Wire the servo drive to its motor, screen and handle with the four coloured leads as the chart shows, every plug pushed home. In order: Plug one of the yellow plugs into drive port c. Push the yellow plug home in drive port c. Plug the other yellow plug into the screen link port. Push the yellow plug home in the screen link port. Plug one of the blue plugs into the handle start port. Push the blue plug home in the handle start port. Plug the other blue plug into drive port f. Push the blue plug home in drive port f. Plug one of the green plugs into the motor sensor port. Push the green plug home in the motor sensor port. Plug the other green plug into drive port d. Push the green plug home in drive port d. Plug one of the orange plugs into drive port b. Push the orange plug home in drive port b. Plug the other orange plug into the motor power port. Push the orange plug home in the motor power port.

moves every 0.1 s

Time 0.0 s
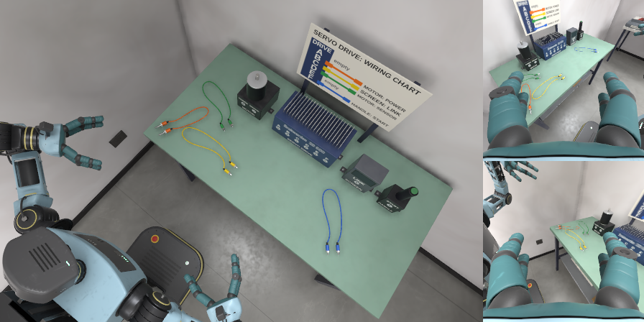C572 R479706241466524591593494536112t519434631i519566631m481566631r481434631e484767180 L397690327589544509510500400112t519566631i519434631m481434631r481566631e313729343

R499499499 L499500499t500502499i500498499m500502500r500498500
Lt500513494i500487494m500503500r500497500
Lt500519489i500483491m500515504r500485504
Li500484491m500518504r500482504
Lt500509494i500489493m500518504r500482504
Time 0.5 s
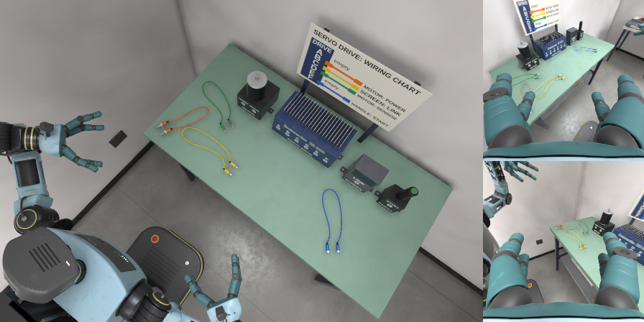C572 R479706241466524591593495536112t519434631i519566631m481566631r481434631e484767180 L398690327589545509510500400112t519584621i519418623m481447634r481553634e313729343

Lm500518502r500482502
Li500497498m500518501r500482501
Lm500518500r500482500
Lm500515499r500485499
Lm500511498r500489498
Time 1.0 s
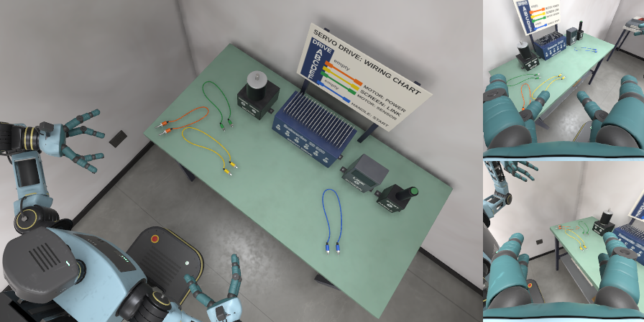C572 R479706241466524591593495537112t519434631i519566631m481566631r481434631e484767180 L398690327589545509510500400112t519586620i519414620m481471635r481529635e313729343

Lm500508498r500492498
Lm500507498r500493498
Lm500506497r500494497
Lm500506497r500494497
hold
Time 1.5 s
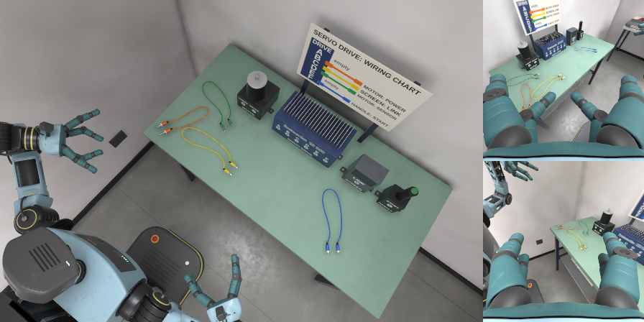C572 R479706241466524591593495537112t519434631i519566631m481566631r481434631e484767180 L398690327589545509510500400112t519586620i519414620m481481632r481519632e313729343

Lm500502499r500498499
hold
L498499499
L497499499
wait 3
L499499499
R499495500e500496500 L499495499e500495500
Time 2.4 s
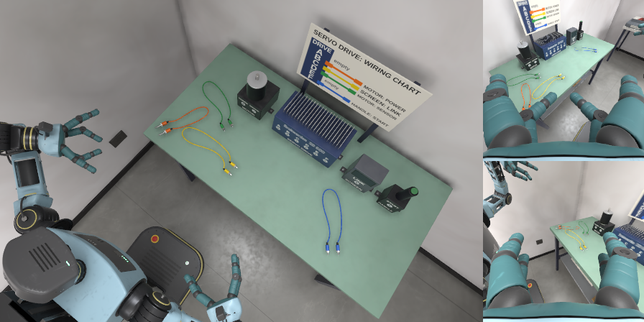C572 R479706241466524591593495537112t519434631i519566631m481566631r481434631e484767180 L397690327589545509510500400112t519586620i519414620m481482631r481518631e313729343

R499488500e500488500 L499488499e500488500
R498479499e500479500 L499479499e501480500
R498471499e501472499 L499471499e502473501
R498467499e502468499 L498467499e503469501
R499467499e502468499 L499467499e503469500
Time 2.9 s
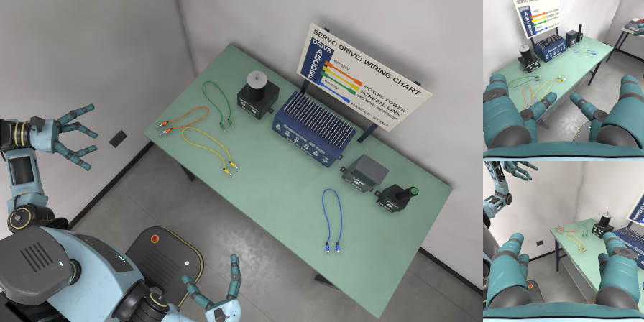C572 R479697241466524591593495537112t519434631i519566631m481566631r481434631e485758180 L397681326589545509510500400112t519586620i519414620m481482631r481518631e314721343

R499471499e501471500 L499470499e501472500
R499473499e500474500 L499473499e500474500
R499474500e500475500 L499474500e500475500
R499474500e500475500 L498475500e500476500
R499475500e500476500 L498476500e499476500
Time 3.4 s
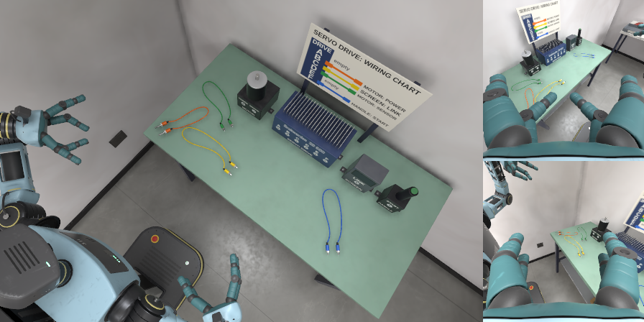C572 R479686241466524591593495537112t519434631i519566631m481566631r481434631e485747180 L397669327589545509510500400112t519586620i519414620m481482631r481518631e314710343

R499477499e499477501 L499477499e499477500
R499481499e497482502 L499481499e496480499
hold
hold
hold
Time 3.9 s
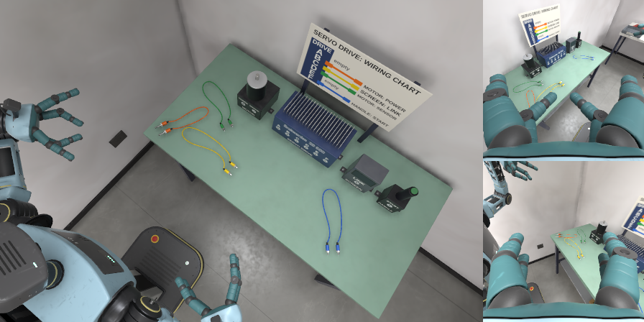C572 R479679241466524591593495536112t519434631i519566631m481566631r481434631e484740181 L397663326589544509510500400112t519586620i519414620m481482631r481518631e313703343

hold
hold
hold
hold
R498499499 B503496499
B508489499
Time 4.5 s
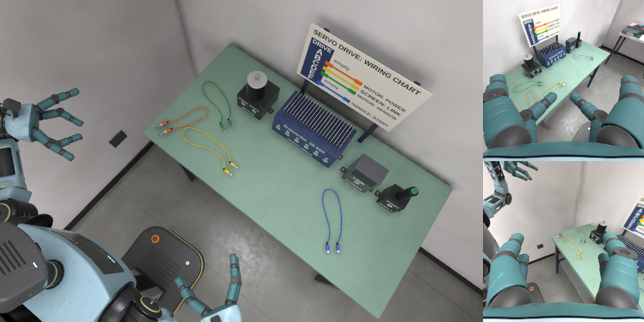C572 R479679241466524591593494536112t519434631i519566631m481566631r481434631e485740180 L398663327589544509510500400112t519586620i519414620m481482631r481518631e314702343

B513480498
B518472496
B523464495
B528458494
B532452494
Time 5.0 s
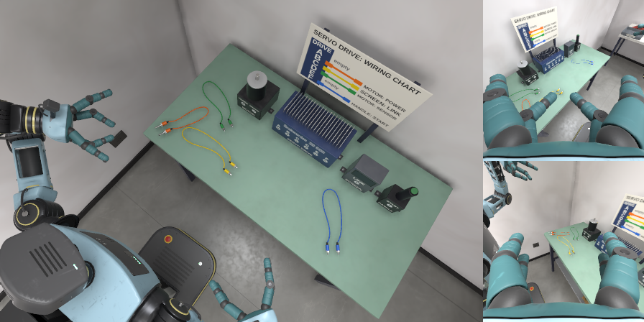C572 R501679239467524591594494535112t519434631i519566631m481566631r481434631e503740178 L421663325589544507508500400112t519586620i519414620m481482631r481518631e334702344

B535448493
B537444493
B538442492
B538441492
B538441493
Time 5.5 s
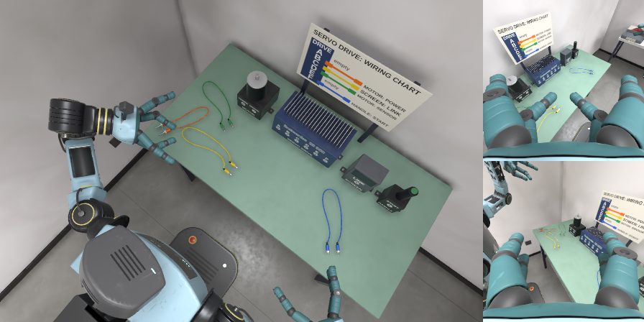C572 R538679234470524592595495532112t519434631i519566631m481566631r481434631e537740174 L460663323589545505505500400112t519586620i519414620m481482631r481518631e373702344

B538443493
B536446493
B533450493
B530455494
B526461495
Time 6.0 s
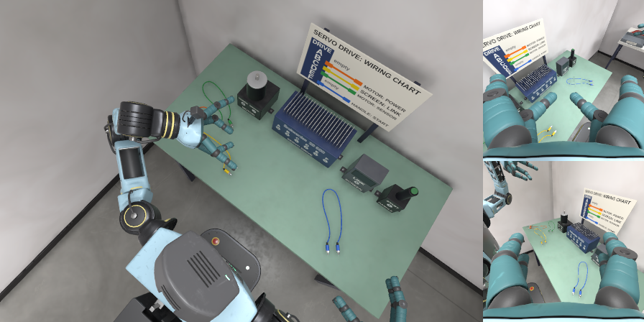C572 R570679229472524593595495530112t519434631i519566631m481566631r481434631e569740169 L495663320589545503503500400112t519586620i519414620m481482631r481518631e409702342

B521467496
B516475497
B511484498
B506492499
hold
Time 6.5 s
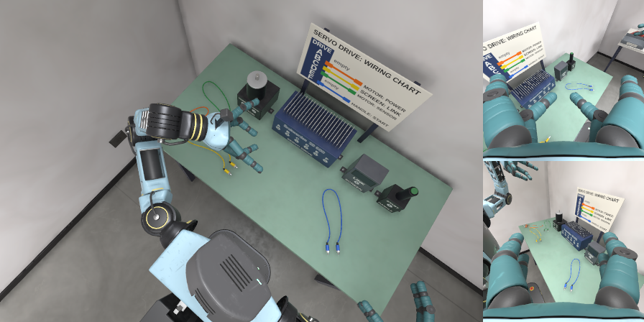C572 R582679227473524593595495529112t519434631i519566631m481566631r481434631e582740166 L507663318589545502502500400112t519586620i519414620m481482631r481518631e424703342

hold
hold
hold
hold
hold
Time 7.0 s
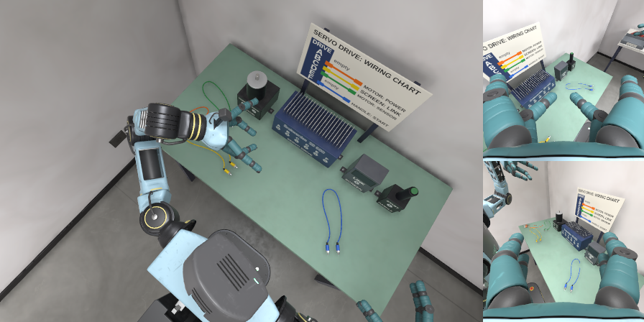C572 R582679227473524593595495529112t519434631i519566631m481566631r481434631e582740166 L507663318589545502502500400112t519586620i519414620m481482631r481518631e424702342

hold
hold
R495497504500498509500 L499506496492504501500
R494494509501496521500 L502512491483510502500
R492490515500494537500 L502519486468517504500
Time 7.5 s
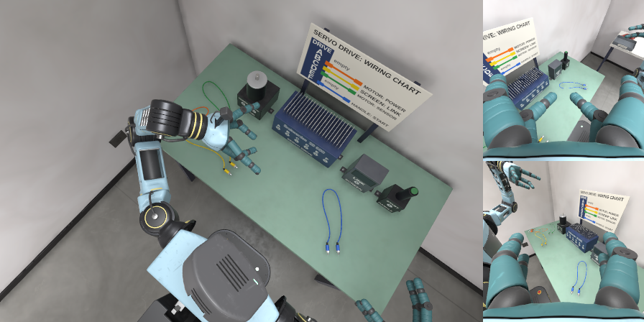C572 R580678229468520593595507532112t519434631i519566631m481566631r481434631e582740166 L507665316589546491496489401112t519586620i519414620m481482631r481518631e424704342

R491486520499491550500 L500521483455522505500
R493483520498489559500 L495516483446524504500
R496481519497488563500e489513497 L491507485441524503500
R501481517495487564500 L487496492439523502500
R506481515494486564500 L485487501438522501500
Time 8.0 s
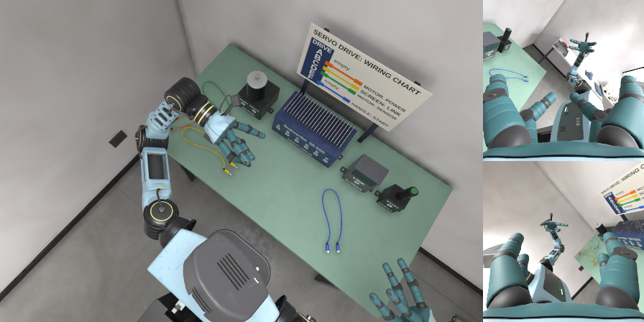C572 R578670237450487585552574542112t519434631i519566631m481566631r481434631e579744166 L505669310574520436471424442112t519586620i519414620m481482631r481518631e425721341

R513482514494485565500 L484480512438520500500
R518484514493484564500 L484475524437518500500
R523487514493483564500 L484473536436517499500
R526490513493482563500e488506492 L485472546436516499500
R530493513494481563500e488504491 L487475555436515499500
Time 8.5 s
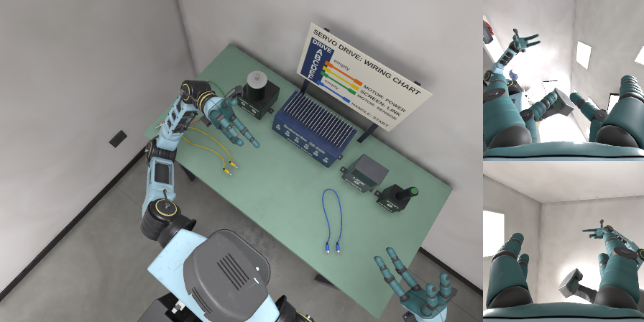C572 R587664243460450577463586536112t519434631i519566631m481566631r481434631e575748164 L498657322556456430468410531112t519586620i519414620m481482631r481518631e428740335

R533497514494481563500e489502490 L490479563436515500500
R536502515494480563500 L494486570436516501500
R538508516495480563500 L497494575435517501500
R540514517495479563500 L502503578436518501500
R540520518496480563500 L506513579436518501500
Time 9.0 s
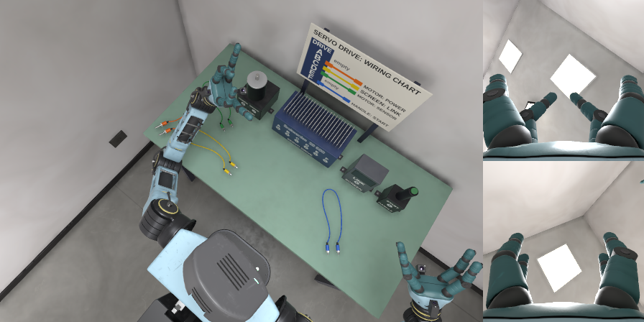C572 R604665249492433573403522510112t519434631i519566631m481566631r481434631e571749160 L497652353548415480487470595112t519586620i519414620m481482631r481518631e430752328

R540526518497480563500 L512525577437519502500
R539532519498481563500 L516535573437519503500
R537539519499481564500 L520546566439520503500
R535546519500482564500 L523555558440519504500
R531552518501484564500 L524564549443519504500
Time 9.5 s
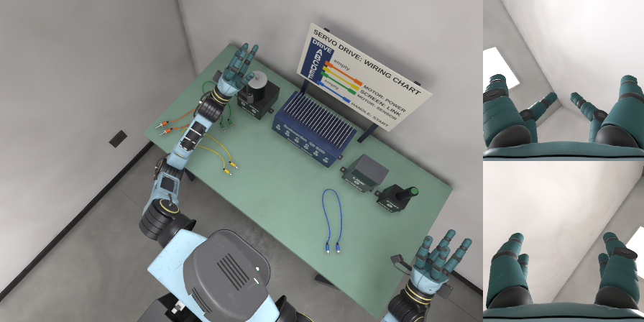C572 R621680257530444577424437483112t519434631i519566631m481566631r481434631e569748158 L506669383556427538513553584112t519586620i519414620m481482631r481518631e431758323

R528558517501485564500 L525570540445518505500
R523563515502487565500 L524575530447517507500
R519568513502489565500 L523579521449517508500
R513571510503492566500 L519581511451516509500
R508574508503494566500 L515583503453515510500
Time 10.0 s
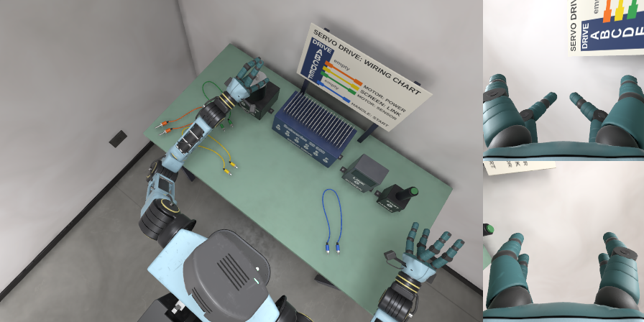C572 R631709263554480582509405471112t519434631i519566631m481566631r481434631e566751158 L516702394575472561518596522112t519586620i519414620m481482631r481518631e425758321

R501576505503497566500 L511583493455515511500e473490500
R495578503503500565500 L507583486456515511500
R489579499502503565500 L502582478457515511500
R483579496501506565500 L497580472458516512500
R477575493500508563500 L490576465459516512500
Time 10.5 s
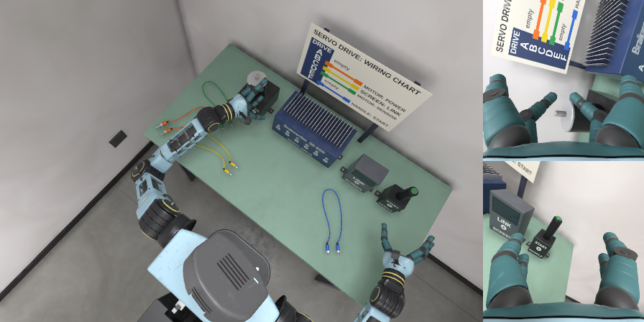C572 R628742263552527581580452464112t519434631i519566631m481566631r481434631e559760163 L518737387587520545500591459112t519586620i519414620m481482631r481518631e413754320

R474569491499510558500 L485572459460517512500
R476553491498509546500 L478567453461517512500
R482536493498507532500 L473561448461518512500
R489519495498504518500 L467553443461519511500
L462546440462520510500
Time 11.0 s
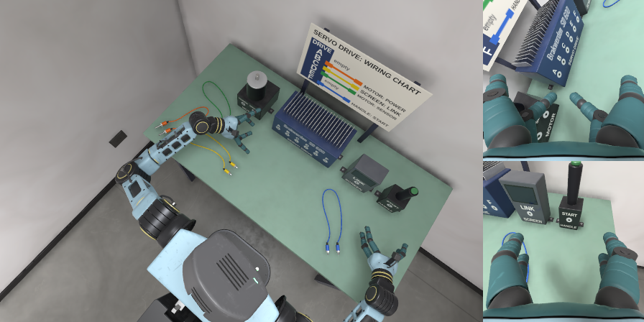C572 R620761261539552576589499455112t519434631i519566631m481566631r481434631e554765166 L508765365587550503472554421112t519586620i519414620m481482631r481518631e402749316

L456536437462521509500
L451527437463522508500
L449517440466522506500
L451509447470520504500
L462503460477516503500
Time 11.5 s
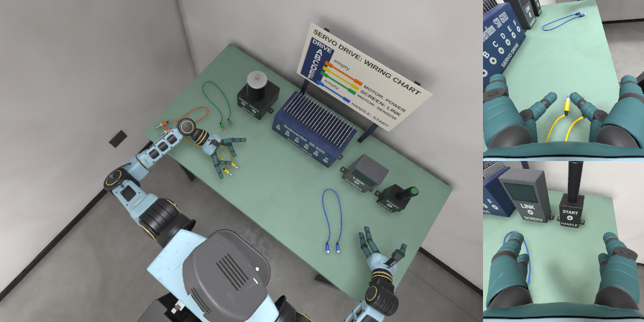C572 R620761261538553576589500455112t519434631i519566631m481566631r481434631e554765166 L488774340576548455445509417112t519586620i519414620m481482631r481518631e394747310

L474499474485511502500
L486498486492507501500
L494499494
R500500499
hold
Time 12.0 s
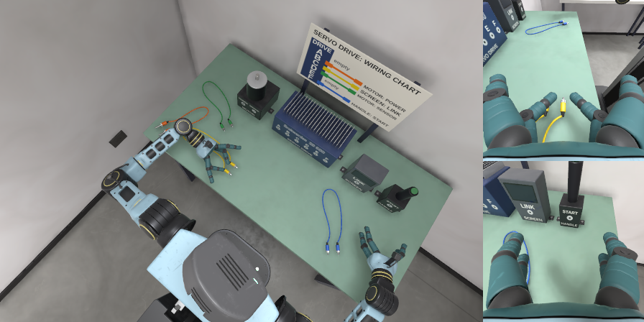C572 R620762261538553576589500455112t519434631i519566631m481566631r481434631e554765166 L483774335571544445439500421112t519586620i519414620m481482631r481518631e393746309

hold
hold
hold
R499499498 L501500499
hold
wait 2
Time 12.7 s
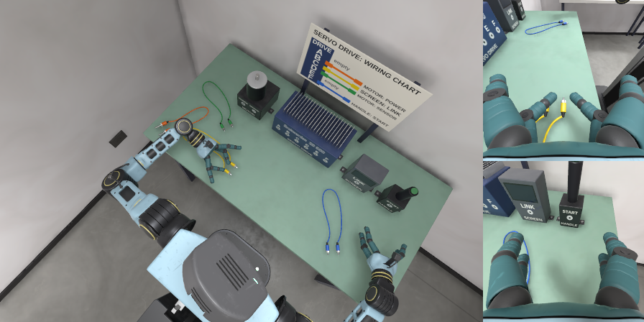C572 R620761260538553576589500455112t519434631i519566631m481566631r481434631e554765166 L483774335571544445439500421112t519586620i519414620m481482631r481518631e393746309

L498511500496500495500
L497524501493501490500
L497534501492501490500
L498537500495501492500
L499527499
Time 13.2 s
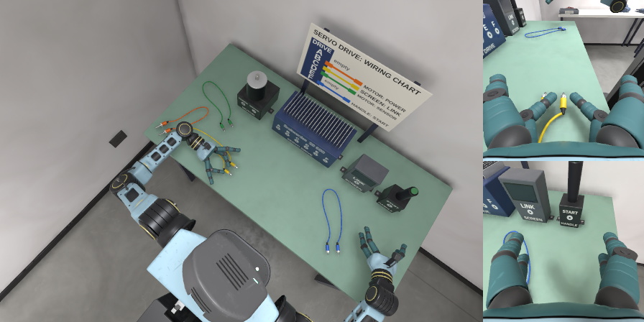C572 R620761260538553576589500455112t519434631i519566631m481566631r481434631e554765166 L482785336574531441438500422112t519586620i519414620m481482631r481518631e397753307

hold
hold
hold
hold
L500500500
L500501500500501501500
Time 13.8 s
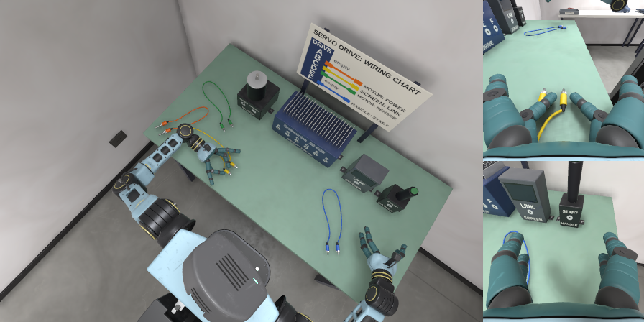C572 R620761260538553576589500455112t519434631i519566631m481566631r481434631e554765166 L482787336575531441438500422112t519586620i519414620m481482631r481518631e399754307

L499503500
L499504500499502501500
L499505499
L500505499500501500500
L500505499
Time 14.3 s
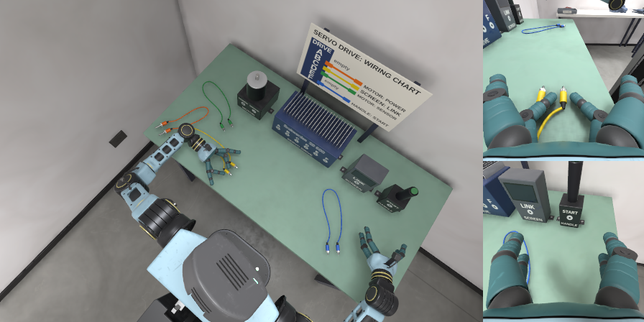C572 R620761260538553576589500455112t519434631i519566631m481566631r481434631e554765166 L482789336573531439436499423112t519586620i519414620m481482631r481518631e400755308

L500505499
L500504499
L500504499
L499504499
L499505499
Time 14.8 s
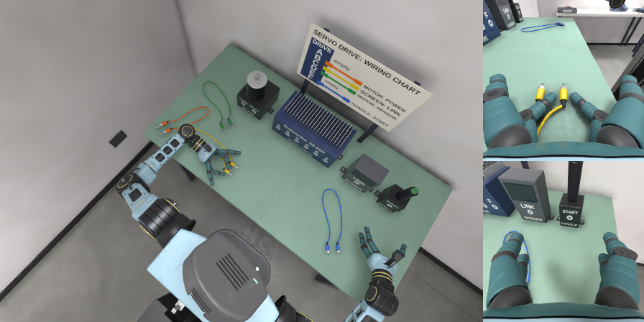C572 R620761260538553576589500455112t519434631i519566631m481566631r481434631e554765166 L482791336573531439436500423112t519586620i519414620m481482631r481518631e401755308

L499506499
L500499499
hold
L500499500
Lr500501501
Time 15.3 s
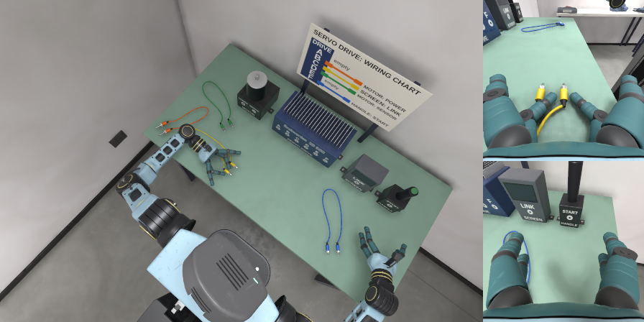C572 R620762260538553576589500455112t519434631i519566631m481566631r481434631e554765166 L482791336573531439436500423112t519586620i519414620m481482631r481518631e401755308

Lr500502501
L499500499
L499500499r500501500
Lr500500499
Lr500499499
L499499498m500499500r500498499
Lr500498499
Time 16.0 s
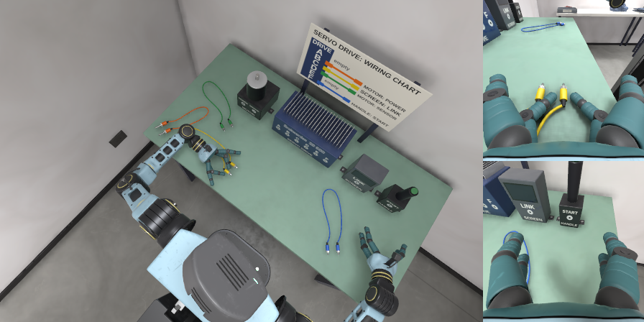C572 R620761260538553576589500455112t519434631i519566631m481566631r481434631e554765166 L482791336573531439436500423112t519586620i519414620m481482631r481518631e401755308

hold
Lr500500501
Lr500501501
Lm500501500
hold
Lm500508501r500491500
Lm500508500
Lm500509500r500491500
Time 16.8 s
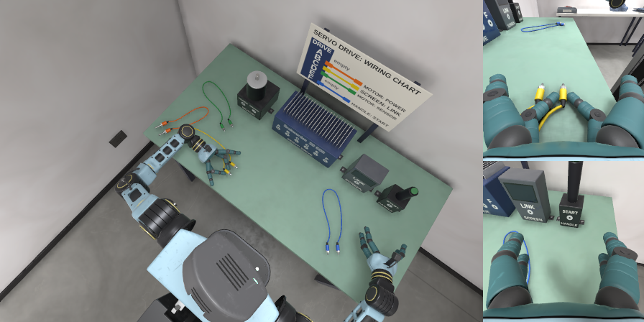C572 R620761260538553576589500455112t519434631i519566631m481566631r481434631e554765166 L482791336573531439436500423112t519586620i519414620m481486632r481513632e401755307

Lm500507499r500494499
Lm500511498r500491498
L499500499m500512497r500488497
Lm500513496r500487496
Lm500515494r500485494
Lm500516493r500484493
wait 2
L500487499502500503500
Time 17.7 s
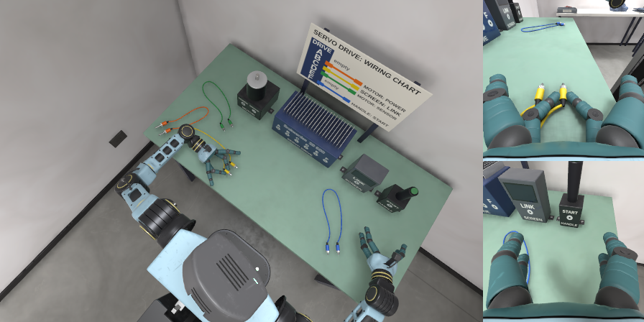C572 R620761260538553576589500455112t519434631i519566631m481566631r481434631e554765166 L482791336573531439436500423112t519586620i519414620m481488633r481511633e400755307

L501473498505500506500
L506461499507497508500
L511458499507493509500
L520463501505485507500
L528471502503478504500
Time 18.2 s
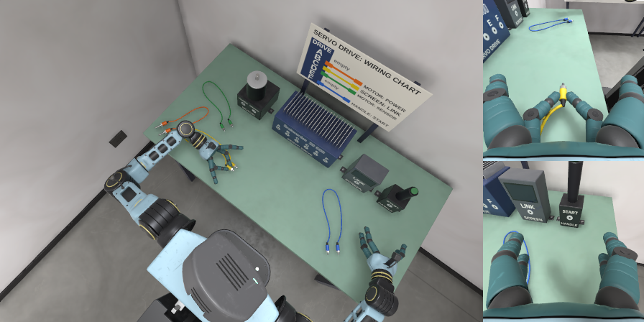C572 R620761260538553576589500455112t519434631i519566631m481566631r481434631e554765166 L487777336574545450445500417112t519586620i519414620m481488633r481511633e394748308

L534479504501474501500
L536483505500472500500
L537485506500471500500
L537486506500470500500
L538487506501470499500
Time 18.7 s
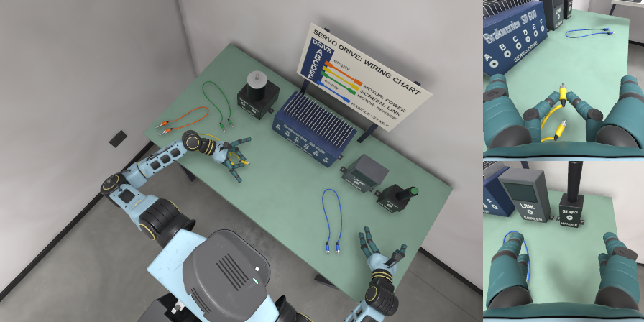C572 R620761260538553576589500455112t519434631i519566631m481566631r481434631e554765166 L502770339587547483481499402112t519586620i519414620m481488633r481511633e392748305

L538489506501470499500
L538491506501470499500
L539493506500471499500
L540494506500471498500
L541496507501470499500
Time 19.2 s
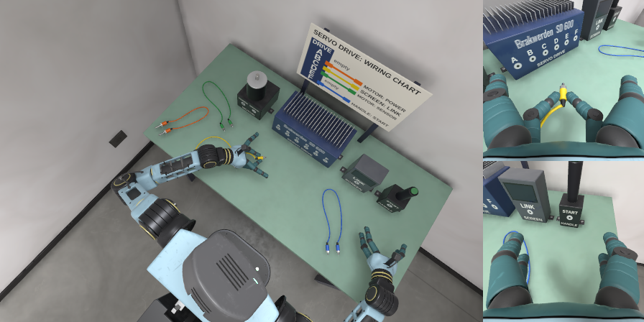C572 R620761260538553576589500455112t519434631i519566631m481566631r481434631e554765166 L518768343586547519522499402112t519586620i519414620m481488633r481511633e398753308

L541499509501469499500
L542501509501469500500
L542503509500469500500
L542504508500470500500
L542506509500471499500
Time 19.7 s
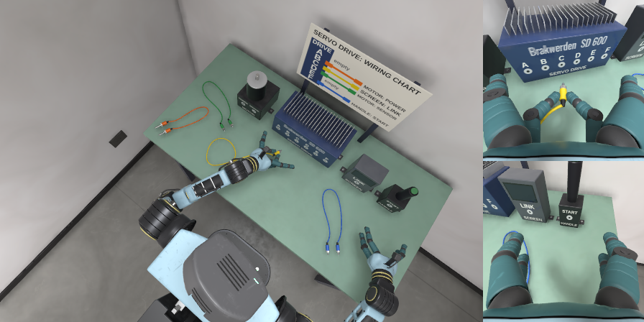C572 R620762260538553576589500455112t519434631i519566631m481566631r481434631e554765166 L535769348570547553561499420112t519586620i519414620m481488633r481511633e428774295

L540509509502473498500
L534515510505479496500e550505478
L527520511508486494500
L519524512510493493500
L514525511510497493500
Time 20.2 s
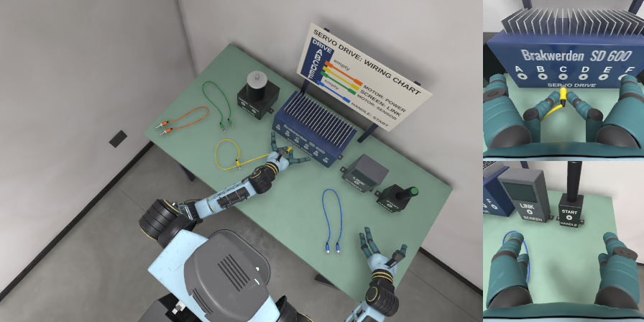C572 R620762260538553576589500455112t519434631i519566631m481566631r481434631e554765166 L548776353558537572578500437112t519586620i519414620m481488633r481511633e447777286

L508520507507500495500
hold
hold
hold
hold
hold
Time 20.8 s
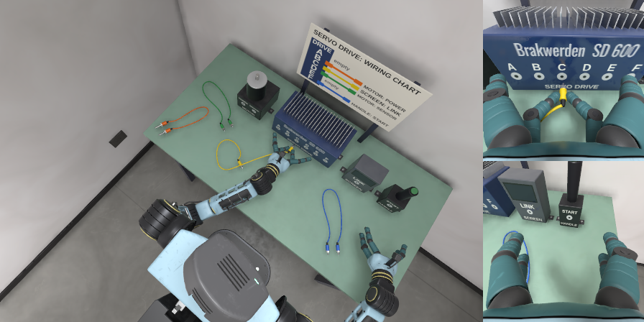C572 R620762260538553576589500455112t519434631i519566631m481566631r481434631e554765166 L549780354560531574578500437112t519586620i519414620m481488633r481511633e447777285

hold
hold
L498499500
hold
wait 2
L499500501
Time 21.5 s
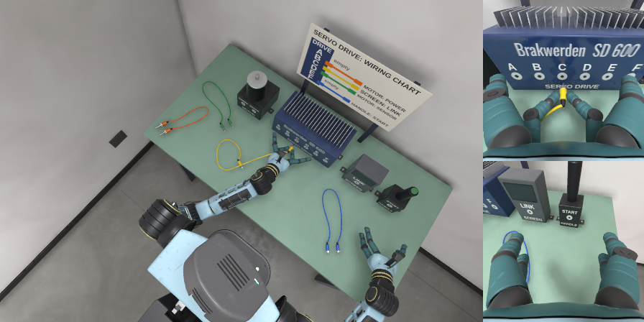C572 R620762260538553576589500455112t519434631i519566631m481566631r481434631e554765166 L549780355560531574578500437112t519586620i519414620m481488633r481511633e447777285

L500499503
L500499505
L501499506
L501499506
L502499506
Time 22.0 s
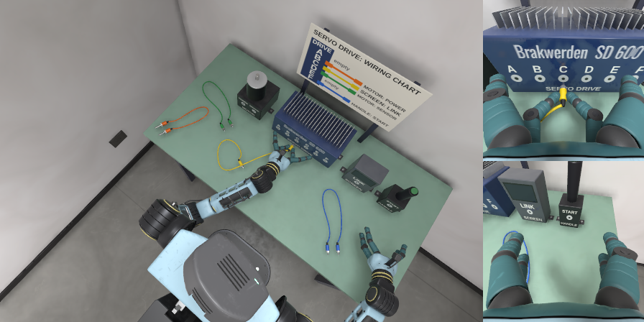C572 R620762260538553576589500455112t519434631i519566631m481566631r481434631e554765166 L550780356560531574578500437112t519586620i519414620m481488633r481511633e448777286

L502499506500499500500
L503499505
L502499505
L502499504
L502500504
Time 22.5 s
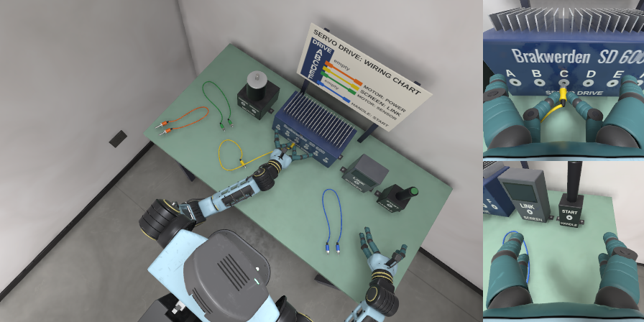C572 R620762260538553576589500455112t519434631i519566631m481566631r481434631e554765166 L552780359559531574578500438112t519586620i519414620m481488633r481511633e450776287

L502500504
L502500505
L503500505
L503500506
hold
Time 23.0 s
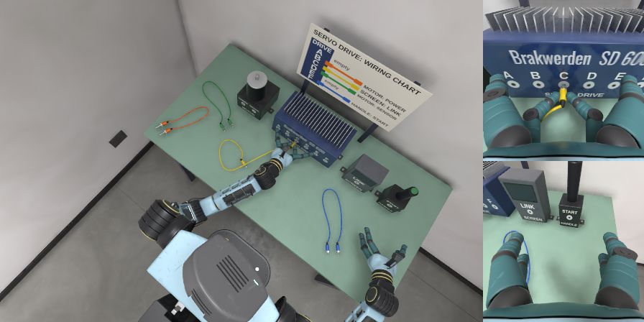C572 R620761260538553576589500455112t519434631i519566631m481566631r481434631e554765166 L553780360559532574578500438112t519586620i519414620m481488633r481511632e452776288

Lm500507497r500495498
Lm500511495r500493496
Lm500513494r500491495
L501500503m500516493r500489495
Lm500516493r500485493
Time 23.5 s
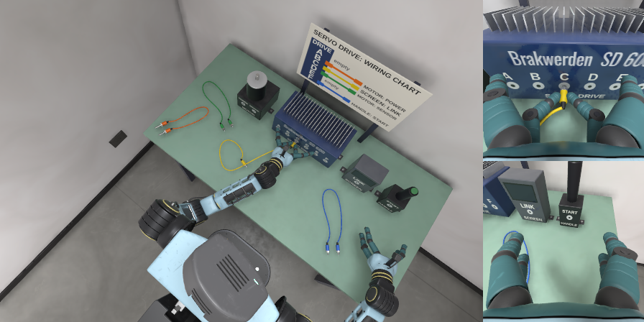C572 R620761260538553576589500455112t519434631i519566631m481566631r481434631e554765166 L553780361559532574578500438112t519586620i519414620m481489632r481512632e452776288

Lr500485494
hold
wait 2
Lm500491500r500509500
Lm500492499r500508499
Lr500507498
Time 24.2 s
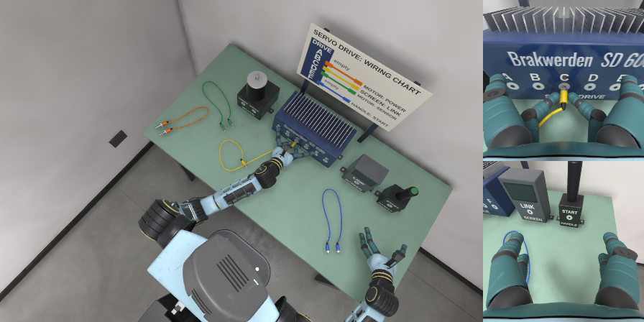C572 R620762260538553576589500455112t519434631i519566631m481566631r481434631e554765166 L553780361559532574578500438112t519586620i519414620m481485631r481516631e452776289

Lm500494499r500506499
Lm500498500r500501500
Lm500500501r500499501
hold
hold
